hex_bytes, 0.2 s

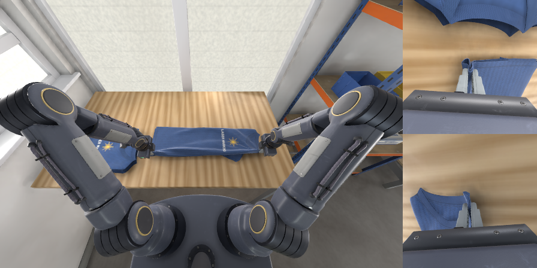R 345 716 394, 0 98 21, 0 21 -98, 5. L -284 712 379, 0 98 21, 0 -21 98, 8. Base. Head 0 54. Camera 754, 0 81 58, 100 0 0

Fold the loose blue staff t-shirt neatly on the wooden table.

80287783C800800800FFF801778844800800800F5D800800800800800
